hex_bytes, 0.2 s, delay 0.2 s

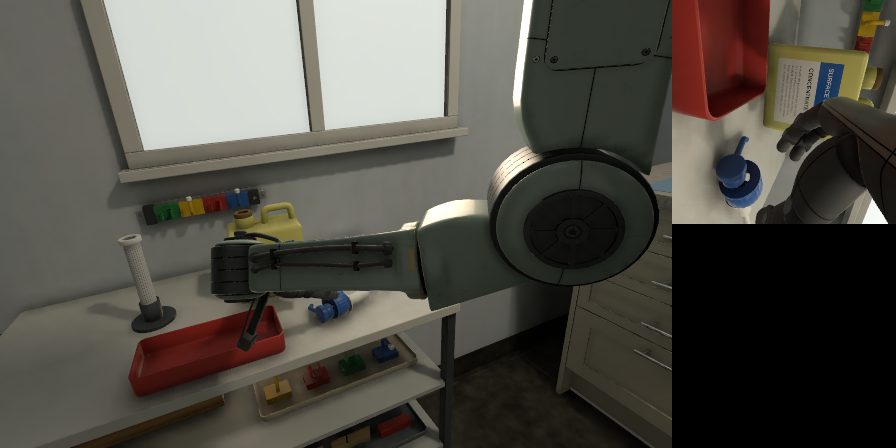R -67 329 585, 66 56 50, -60 0 80, 70, tips 20 11 149, 31 100 150, 8 101 150, -13 48 79. Camera 414, -3 33 94, 100 8 0

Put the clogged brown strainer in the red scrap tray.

8008008008008008006347FF7E58007F483080D8017B07E6800800800
